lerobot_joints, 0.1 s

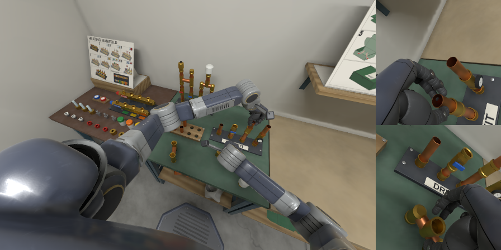R joints 26 40 -88 107 4 -97 75, 432 -38 862, 0 0 -100, 99 -15 0, 41, tips 15 19 124, 24 75 125, 6 75 125, -10 40 66, -22 40 59. L joints -2 72 -64 59 55 -65 10, 592 -121 973, -1 -2 -100, -71 71 -1, 14, tips 15 -33 124, 24 -61 125, 6 -62 125, -10 -43 56, -22 -42 51. Torso joints 590. Base. Head 22 51. Camera 104 28 1446, 59 24 -77, 37 -93 0
{"right_j1.pos": 26.5, "right_j2.pos": 40.0, "right_j3.pos": -87.8, "right_j4.pos": 107.1, "right_j5.pos": 4.4, "right_j6.pos": -96.6, "right_j7.pos": 74.7, "right_grip.pos": 42, "right_thumb_x.pos": 15.2, "right_thumb_y.pos": 19.0, "right_thumb_z.pos": 124.1, "right_index_x.pos": 23.9, "right_index_y.pos": 74.6, "right_index_z.pos": 125.1, "right_middle_x.pos": 6.0, "right_middle_y.pos": 74.5, "right_middle_z.pos": 125.3, "right_ring_x.pos": -9.8, "right_ring_y.pos": 40.1, "right_ring_z.pos": 65.7, "right_little_x.pos": -21.6, "right_little_y.pos": 39.5, "right_little_z.pos": 59.3, "left_j1.pos": -1.7, "left_j2.pos": 71.9, "left_j3.pos": -63.7, "left_j4.pos": 59.5, "left_j5.pos": 55.3, "left_j6.pos": -64.6, "left_j7.pos": 10.0, "left_grip.pos": 15, "left_thumb_x.pos": 14.5, "left_thumb_y.pos": -32.5, "left_thumb_z.pos": 123.6, "left_index_x.pos": 23.6, "left_index_y.pos": -61.0, "left_index_z.pos": 124.7, "left_middle_x.pos": 5.7, "left_middle_y.pos": -62.0, "left_middle_z.pos": 125.0, "left_ring_x.pos": -10.2, "left_ring_y.pos": -42.9, "left_ring_z.pos": 56.0, "left_little_x.pos": -22.1, "left_little_y.pos": -42.2, "left_little_z.pos": 50.9, "t1.pos": 589.8, "forward.pos": 0.0, "left.pos": 0.0, "turn_left.pos": 0.0, "pan.pos": 21.8, "tilt.pos": 50.7}

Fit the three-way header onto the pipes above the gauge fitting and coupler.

{"right_j1.pos": 26.5, "right_j2.pos": 40.0, "right_j3.pos": -87.7, "right_j4.pos": 107.1, "right_j5.pos": 4.4, "right_j6.pos": -96.6, "right_j7.pos": 74.7, "right_grip.pos": 38, "right_thumb_x.pos": 15.2, "right_thumb_y.pos": 23.0, "right_thumb_z.pos": 124.1, "right_index_x.pos": 23.9, "right_index_y.pos": 71.6, "right_index_z.pos": 125.1, "right_middle_x.pos": 6.0, "right_middle_y.pos": 70.5, "right_middle_z.pos": 125.3, "right_ring_x.pos": -9.8, "right_ring_y.pos": 40.2, "right_ring_z.pos": 65.6, "right_little_x.pos": -21.4, "right_little_y.pos": 39.5, "right_little_z.pos": 59.0, "left_j1.pos": -1.8, "left_j2.pos": 71.8, "left_j3.pos": -63.8, "left_j4.pos": 59.3, "left_j5.pos": 55.3, "left_j6.pos": -64.6, "left_j7.pos": 9.9, "left_grip.pos": 0, "left_thumb_x.pos": 15.5, "left_thumb_y.pos": -45.5, "left_thumb_z.pos": 119.6, "left_index_x.pos": 22.4, "left_index_y.pos": -55.0, "left_index_z.pos": 122.6, "left_middle_x.pos": 5.7, "left_middle_y.pos": -55.0, "left_middle_z.pos": 122.0, "left_ring_x.pos": -10.6, "left_ring_y.pos": -42.4, "left_ring_z.pos": 55.8, "left_little_x.pos": -21.6, "left_little_y.pos": -41.8, "left_little_z.pos": 51.2, "t1.pos": 589.7, "forward.pos": 0.0, "left.pos": 0.1, "turn_left.pos": 0.0, "pan.pos": 21.8, "tilt.pos": 50.7}
